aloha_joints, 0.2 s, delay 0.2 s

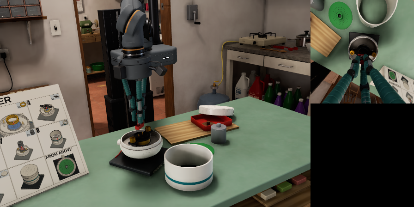R joints 17 10 43 85 -17 61 56, 585 -245 150, -2 0 -100, 98 -18 -2, 14. Torso joints 861. Camera 1381 -588 499, -84 43 -33, 47 88 -6
[0.305, 0.178, 0.758, 1.483, -0.294, 1.071, 0.984, 0.11, 0.861]

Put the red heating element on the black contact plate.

[0.296, 0.187, 0.784, 1.484, -0.276, 1.026, 1.023, 0.06, 0.861]
